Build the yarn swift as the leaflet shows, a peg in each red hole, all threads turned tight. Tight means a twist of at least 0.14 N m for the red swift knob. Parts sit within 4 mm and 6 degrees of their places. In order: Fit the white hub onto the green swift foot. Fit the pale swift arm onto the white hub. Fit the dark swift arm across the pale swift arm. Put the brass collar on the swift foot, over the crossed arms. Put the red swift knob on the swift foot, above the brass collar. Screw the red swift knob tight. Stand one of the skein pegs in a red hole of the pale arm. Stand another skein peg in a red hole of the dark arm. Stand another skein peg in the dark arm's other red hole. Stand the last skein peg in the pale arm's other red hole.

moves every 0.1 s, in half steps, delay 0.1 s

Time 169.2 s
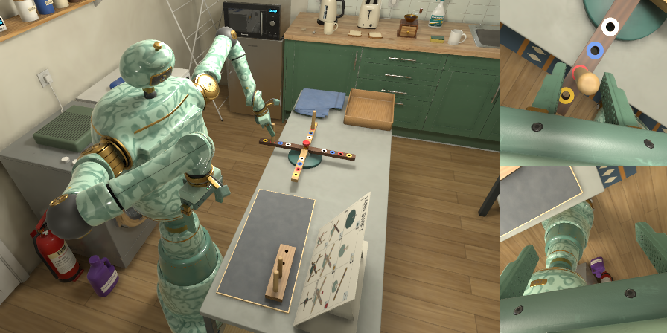C540 R462672405500600500448500415110e404631372 L519747604542591500502499400040e472634620

L464472453
L489510422500502500500
L513540403500508500500
L523548394499518502500
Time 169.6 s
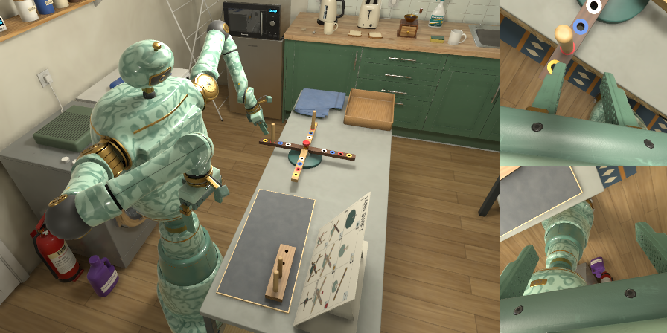C540 R462672405500600500448500415110e404631372 L511741594542591500502499400040e467629620

L524542392499524502500
L520536388500526500500
L519532386500526500500
L520526388500524500500
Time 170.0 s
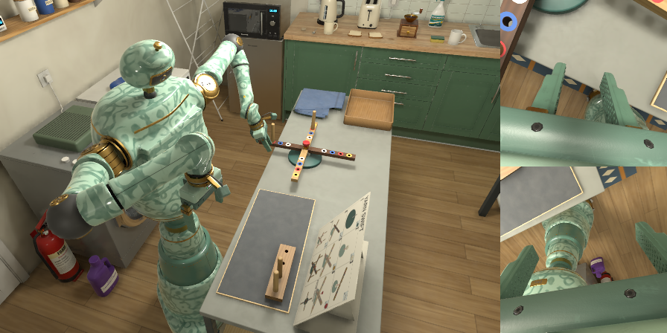C540 R462672405500600500448500415110e404631372 L514749571542591494487499401040e481645619

L519522388500524500500
L515518385500526500500
L512514381499526502500
L512510383499526502500
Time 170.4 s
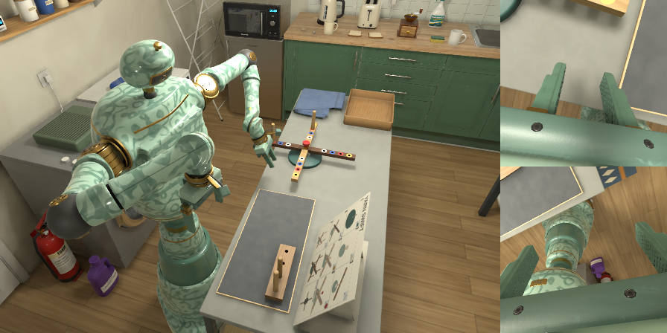C540 R462672405500600500448500415110e404631372 L517753547541590487470500405040e495660613

L511506385500524500500
L510504383500526500500
L509500384500526500500e563558412
L507496384500526500500
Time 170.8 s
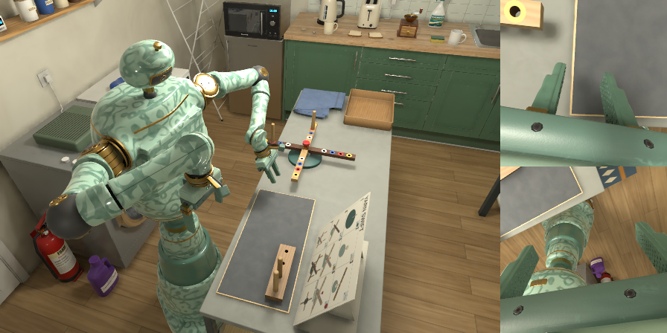C540 R462672405500600500448500415110e404631372 L518753523538590480453500412040e507673600

L505494383500524500500
L504492382499524502500
L502488382499526502500
L500488386500526500500e538522386
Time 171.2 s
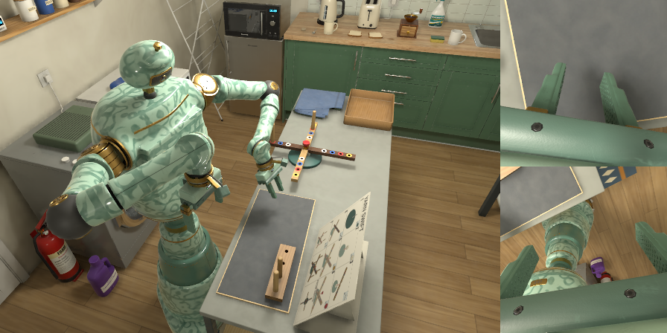C540 R462672405500600500448500415110e404631372 L518751498534590474438500421040e517682582

L498486385500524500500e534514385
L498484387499524502500e526508384
L498482387499526502500
L497480384498526499500
